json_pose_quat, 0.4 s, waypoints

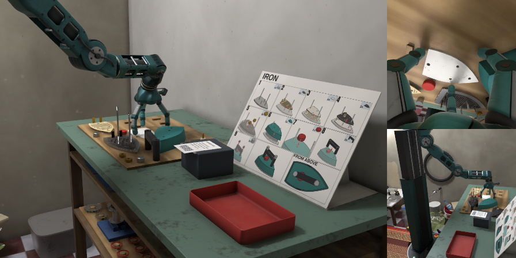R 489 323 31, -1 0 -100, 14 -99 0, 116, tips 0 -66 153, 57 33 153, -58 33 153. Base. Camera 238 -1181 440, 26 93 -26, 96 -27 1
{"arm": {"position": [0.489, 0.323, 0.031], "rotation": [0.002, -0.997, -0.072, 0.007], "gripper": 0.116, "thumb": [0.000, -0.066, 0.153], "index": [0.057, 0.033, 0.153], "middle": [-0.058, 0.033, 0.153]}, "base": [0.000, 0.000, 0.000]}

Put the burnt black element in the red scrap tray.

{"arm": {"position": [0.489, 0.323, 0.039]}}
